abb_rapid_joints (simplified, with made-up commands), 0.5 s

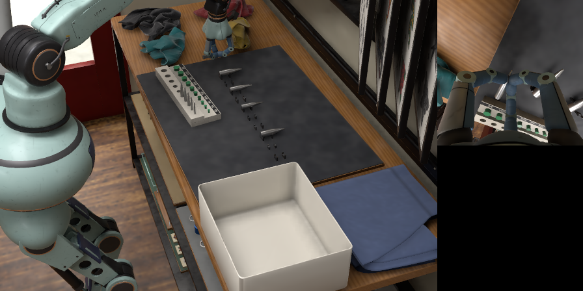R joints -29 64 55 3 52 117, 561 353 50, -1 12 -99, -1 -99 -12, 2, tips 0 -13 132, 5 3 132, -5 5 132. Torso joints 282. Base. Camera -42 -1422 1151, 25 74 -62, 94 -34 -3
MoveAbsJ [-28.7,63.7,54.9,3.1,52.0,117.0], v10, fine, tool0;
g_MoveTo 1.7;
Set_thumb [0.0,-13.3,131.6];
Set_index [5.3,3.1,132.5];
Set_middle [-4.8,5.2,131.9];
Set_torso [281.6];
Set_base [0.0,0.0,0.0];

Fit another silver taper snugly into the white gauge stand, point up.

MoveAbsJ [-25.9,46.4,94.0,29.2,15.3,92.4], v400, fine, tool0;
g_MoveTo 4.3;
Set_thumb [0.0,0.6,121.7];
Set_index [-13.7,-7.9,112.6];
Set_middle [13.0,-6.8,113.0];
Set_base [0.0,0.1,0.0];
